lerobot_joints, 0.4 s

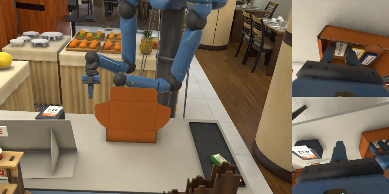R joints 13 -10 129 14 -104 -38, 405 -234 916, 29 18 -94, -51 86 1, 0. L joints -42 8 97 -11 -101 70, 419 -31 841, 17 10 -98, -51 86 0, 39. Torso joints 704. Base. Camera 1541 719 1643, -80 -42 -44, -49 87 6
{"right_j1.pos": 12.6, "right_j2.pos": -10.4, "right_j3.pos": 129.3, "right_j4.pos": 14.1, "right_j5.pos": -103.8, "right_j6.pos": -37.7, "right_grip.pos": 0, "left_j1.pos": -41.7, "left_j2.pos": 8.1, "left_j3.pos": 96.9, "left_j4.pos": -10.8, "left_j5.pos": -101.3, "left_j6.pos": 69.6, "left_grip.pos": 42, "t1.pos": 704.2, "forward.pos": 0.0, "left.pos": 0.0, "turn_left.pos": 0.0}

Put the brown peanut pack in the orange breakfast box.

{"right_j1.pos": 12.6, "right_j2.pos": -10.4, "right_j3.pos": 129.3, "right_j4.pos": 14.1, "right_j5.pos": -103.8, "right_j6.pos": -37.7, "right_grip.pos": 0, "left_j1.pos": -41.7, "left_j2.pos": 7.3, "left_j3.pos": 90.9, "left_j4.pos": -10.5, "left_j5.pos": -94.5, "left_j6.pos": 70.9, "left_grip.pos": 32, "t1.pos": 704.3, "forward.pos": 0.0, "left.pos": 0.1, "turn_left.pos": 0.0}
